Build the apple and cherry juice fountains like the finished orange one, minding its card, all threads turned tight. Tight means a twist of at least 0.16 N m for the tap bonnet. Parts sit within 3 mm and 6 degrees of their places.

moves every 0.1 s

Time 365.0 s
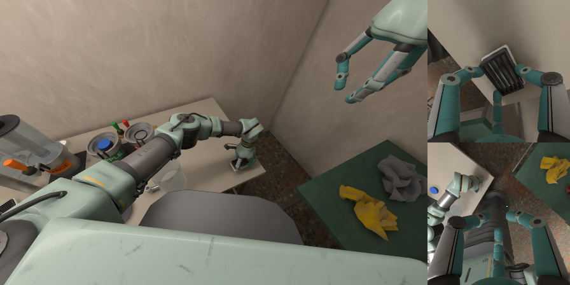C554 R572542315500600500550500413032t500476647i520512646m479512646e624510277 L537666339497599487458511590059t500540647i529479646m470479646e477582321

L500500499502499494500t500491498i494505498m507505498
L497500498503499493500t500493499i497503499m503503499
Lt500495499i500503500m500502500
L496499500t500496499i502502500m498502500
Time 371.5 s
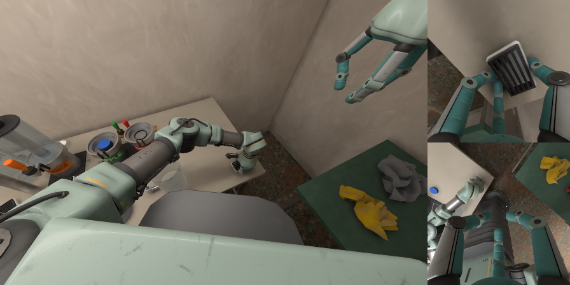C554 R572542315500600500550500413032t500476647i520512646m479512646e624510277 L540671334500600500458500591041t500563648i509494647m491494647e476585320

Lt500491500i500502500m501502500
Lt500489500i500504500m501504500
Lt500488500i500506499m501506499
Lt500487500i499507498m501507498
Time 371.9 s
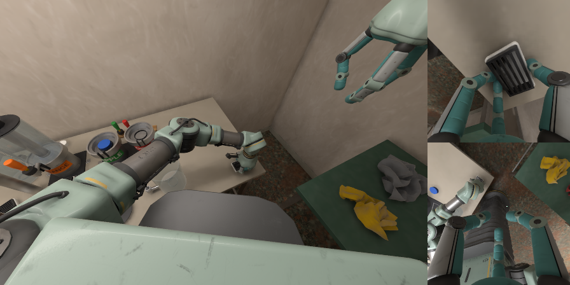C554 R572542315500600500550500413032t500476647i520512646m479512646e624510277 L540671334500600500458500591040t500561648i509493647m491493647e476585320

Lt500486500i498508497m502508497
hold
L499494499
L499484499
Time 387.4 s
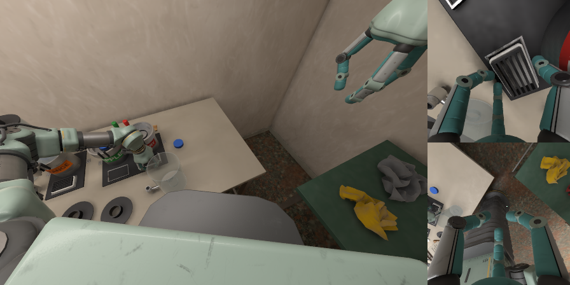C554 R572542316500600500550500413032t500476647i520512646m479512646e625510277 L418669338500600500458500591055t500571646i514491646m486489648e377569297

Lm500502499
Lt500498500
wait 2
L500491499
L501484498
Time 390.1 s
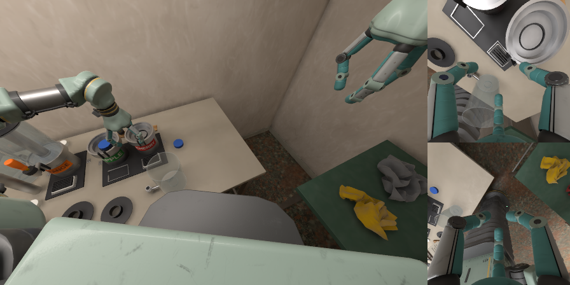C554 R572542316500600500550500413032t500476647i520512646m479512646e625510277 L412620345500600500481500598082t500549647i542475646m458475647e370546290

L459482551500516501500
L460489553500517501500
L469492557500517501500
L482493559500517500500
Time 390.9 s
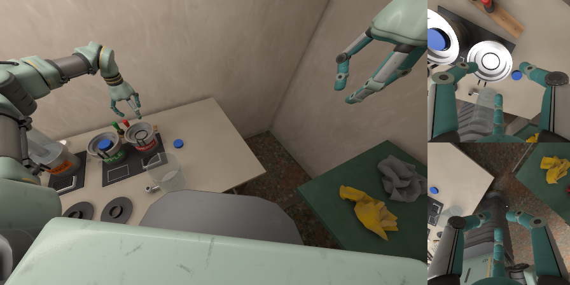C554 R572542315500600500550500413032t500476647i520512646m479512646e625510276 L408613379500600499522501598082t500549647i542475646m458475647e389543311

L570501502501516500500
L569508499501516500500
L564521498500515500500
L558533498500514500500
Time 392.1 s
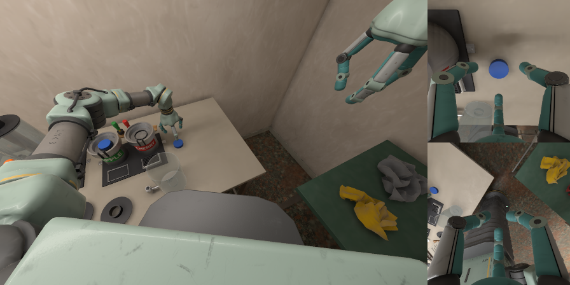C554 R572542315500600500550500413032t500476647i520512646m479512646e624510276 L446652380499600500558501582082t500549647i542475646m458475647e411564324

hold
L500499498
hold
hold
hold
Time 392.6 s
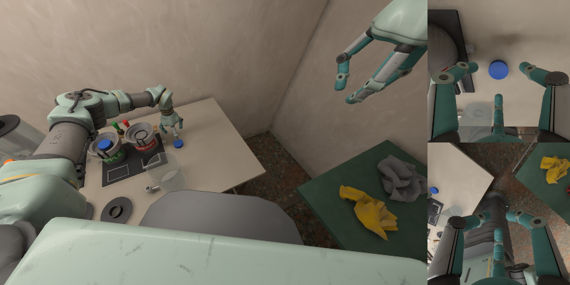C554 R572542315500600500550500413032t500476647i520512646m479512646e624510276 L446652380500600500558500582082t500549647i542475646m458475647e411565324

hold
hold
L499498498
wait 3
L502508490
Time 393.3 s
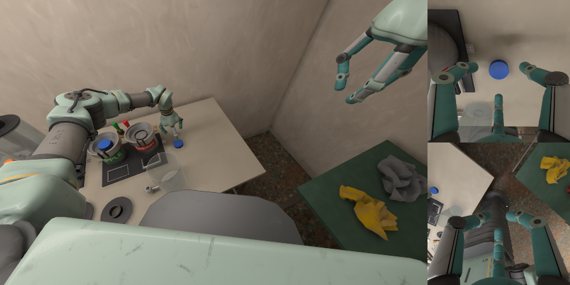C554 R572542315500600500550500413032t500476647i520512646m479512646e624510276 L445652379499600500558500582082t500549647i542475646m458475647e411565324

L505519483
L506533482
L505539487
L503538493
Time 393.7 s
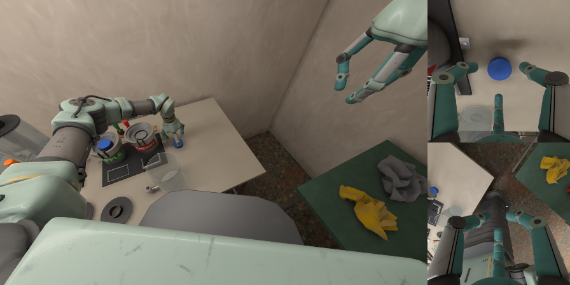C554 R572542315500600500550500413032t500476647i520512646m479512646e624510276 L447661375499600500558500582082t500549647i542475646m458475647e411570323

L501531496
L500518498500500499500
L500508499
hold
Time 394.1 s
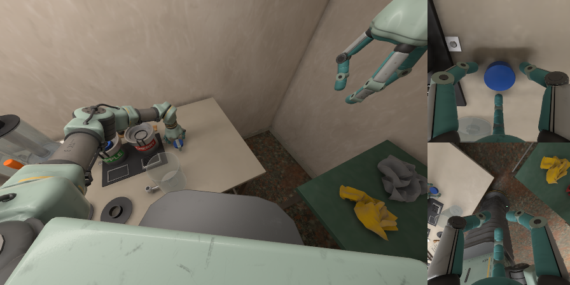C554 R572542315500600500550500413032t500476647i520512646m479512646e624510276 L447669374500600500558500582082t500549647i542475646m458475647e414576322

hold
hold
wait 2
Lt500495500i496503500m504503500
hold
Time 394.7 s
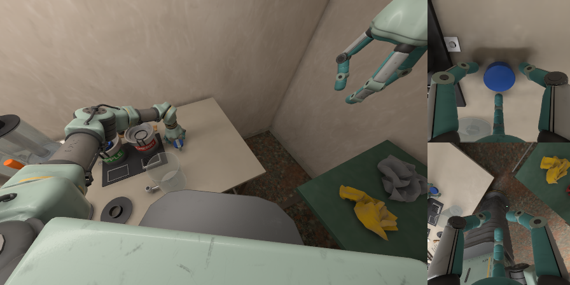C554 R572542315500600500550500413032t500476647i520512646m479512646e624510276 L447670374500600500558500582078t500547647i541477646m459477647e414576322

Lt500495500i496503500m504503500
Lt500495500i496502500m505502500
Lt500495500i496502500m505502500
Lt500495500i496502500m505502500
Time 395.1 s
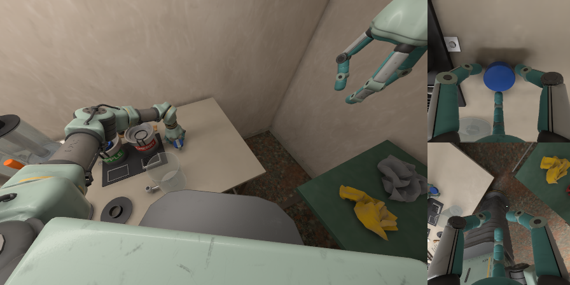C554 R572542315500600500550500413032t500476647i520512646m479512646e624510276 L447670374500600500558500582068t500541647i537479646m464479647e414576322

Lt500495500i496502500m505503500
Lt500494500i496502500m505503500
Lt500494500i496502500m505503500
Lt500494500i496502500m505503500
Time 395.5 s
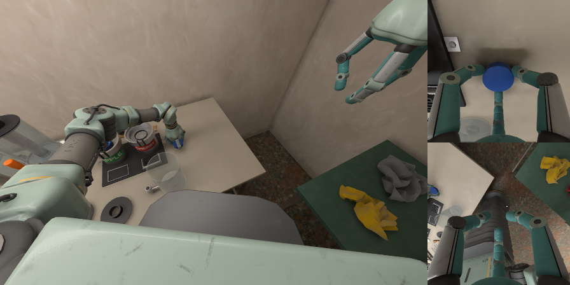C554 R572542315500600500550500413032t500476647i520512646m479512646e624510276 L447670374500600500558500582055t500534647i532482646m470482647e414576322

Lt500499500i496502500m501501500
Lt500498499i499500500m502502499
Lt500493498i493504498m508505497
Lt500487496i487508496m515509495
Lt500485495i483510494m518511493
hold
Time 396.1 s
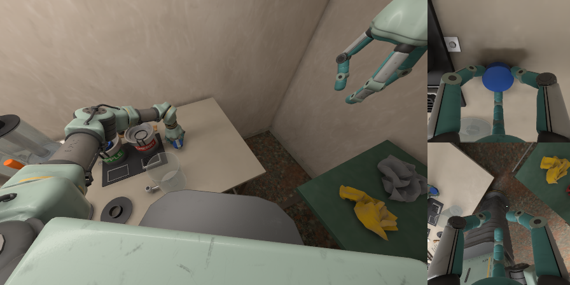C554 R572542315500600500550500413032t500476647i520512646m479512646e624510276 L447670374500600500558500582051t500532647i530483646m471483646e414576322

L500493498
L500484498
L499471499
L499457498
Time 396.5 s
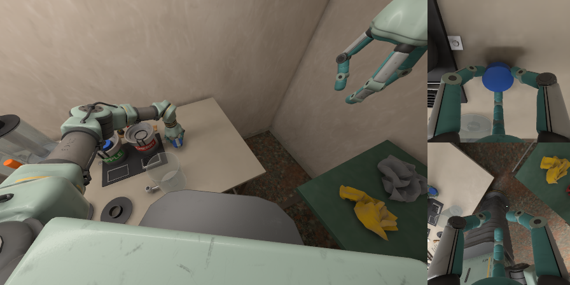C554 R572542315500600500550500413032t500476647i520512646m479512646e624510276 L447666374500600500558500582051t500532646i530483646m471483646e412574322

L497445499
L496437498
L492433498e484456499
L488432497
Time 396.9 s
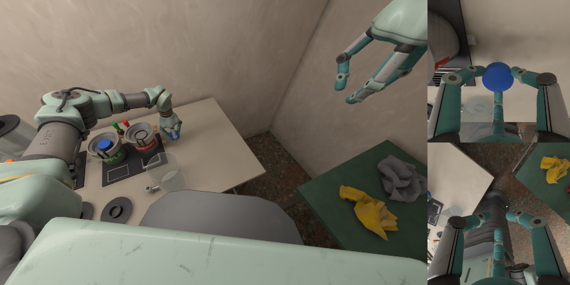C554 R572542315500600500550500413032t500476647i520512646m479512646e624510276 L446646374500600500558500582051t500532646i530483646m471483646e406561322

L477439496
L463452495
L449469494500499501500
L439483494
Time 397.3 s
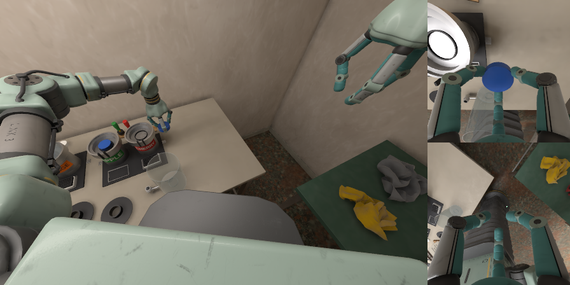C554 R572543315500600500550500413032t500476647i520512646m479512646e624511276 L435629373500600500557500582051t500532646i530483646m471483646e396550317

L435493493
L434497493
L440499493
L448499494
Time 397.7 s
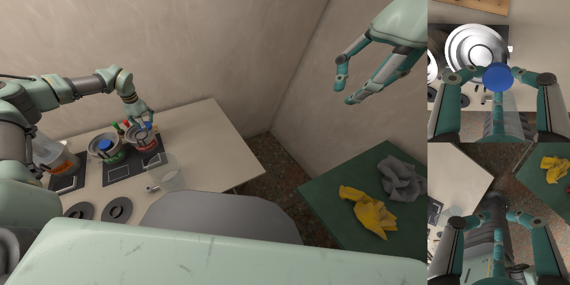C554 R572543315500600500550500413032t500476647i520512646m479512646e625511277 L414628371500600500557500582051t500532646i530483646m471483646e386549309

L463498495
L480498497
L493498498
hold
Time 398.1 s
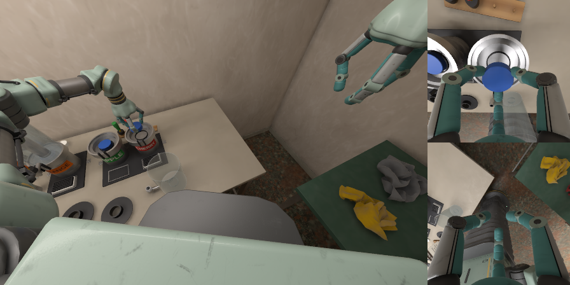C554 R572543315500600500550500413032t500476647i520512646m479512646e625511277 L404628371500600500557500582051t500532646i530483646m471483646e383549306

hold
hold
hold
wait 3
L502498499
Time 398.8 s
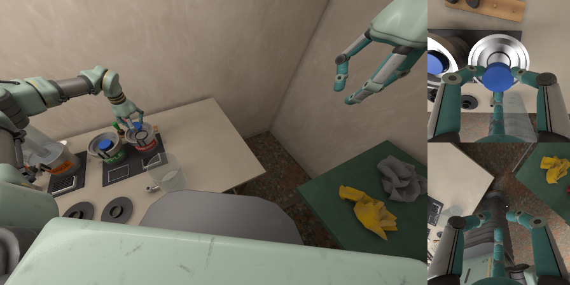C554 R572543315500600500550500413032t500476647i520512646m479512646e625511277 L404628370500600500557500582051t500532646i530483646m471483646e383549306

hold
hold
hold
hold
L501512499
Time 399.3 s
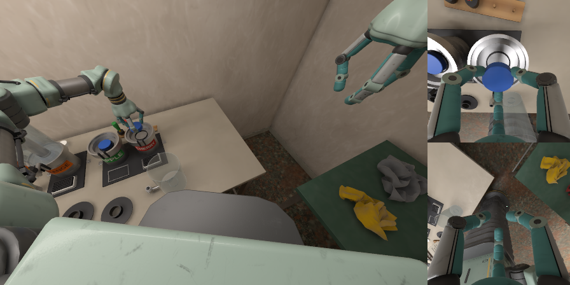C554 R572543315500600500550500413032t500476647i520512646m479512646e625511277 L404628370499600500557500582051t500532646i530483646m471483646e383549306

L501525500499500499500
L501533500
L500530500
L501519500
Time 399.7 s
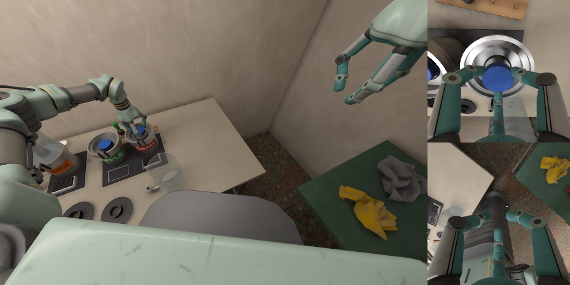C554 R572543315500600500550500413032t500476647i520512646m479512646e625511277 L405638371500600499557501582051t500532646i530483646m471483646e385554308

L501509499
hold
hold
L500498498
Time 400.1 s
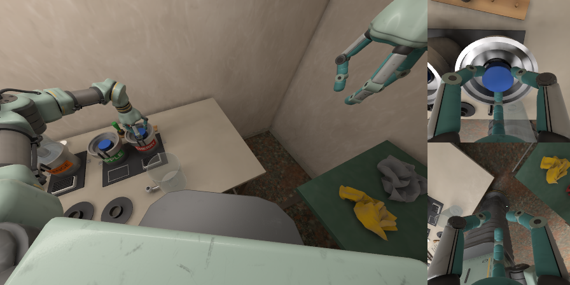C554 R572543315500600500550500413032t500476647i520512646m479512646e625511277 L405640371500600499557501582051t500532646i530483646m471483646e385556308

hold
hold
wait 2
L499500498501500501500
L499504498
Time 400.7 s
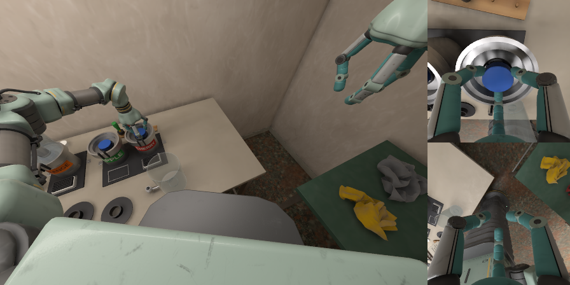C554 R572543315500600500550500413032t500476647i520512646m479512646e625511276 L404641371500600499557500582051t500532646i530483646m471483646e385556308

L499507498
L500506498t500487496i483509494
hold
hold
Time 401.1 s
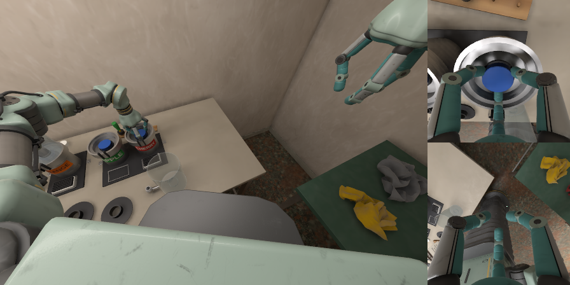C554 R572543315500600500550500413032t500476647i520512646m479512646e625511277 L404643371500600500557500582051t500532646i530482646m471483646e385557308

hold
Lt500493498i491505497m509506497
L500498499t500499500i499500500m500500501
Lt500501500i501499500m499499500
L500496499t500503500i502499500m498499500
L501490499t500504500i503498500m497498500
L501480499t500508500i506497500m494497500
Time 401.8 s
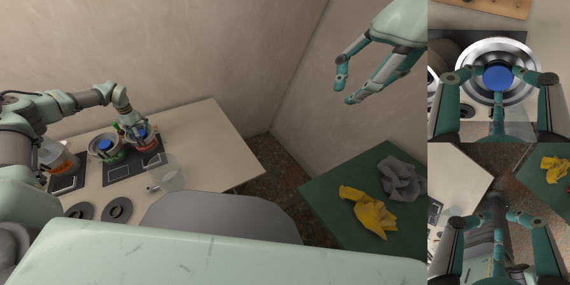C554 R572543315500600500550500413032t500476647i520512646m479512646e625511277 L404641371500600500557500582059t500536647i533481646m468481647e385556308

L500465499500497500500i504498500
L499453499500493500500
L497442500500482500500
L495437501500472500500
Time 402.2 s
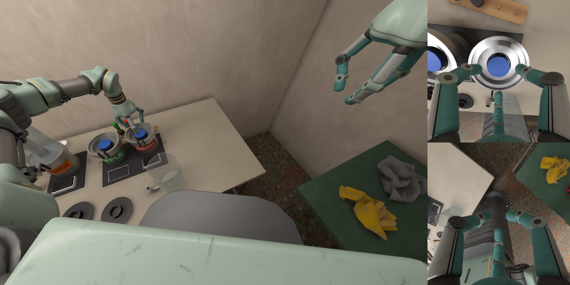C554 R572543315500600500550500413032t500476647i520512646m479512646e625511277 L403626371500600500547500588068t500542647i536479646m464479647e383549306

L492435502500462500500
L491437503500457500500
L491440504500454500500
L491442504500453500500
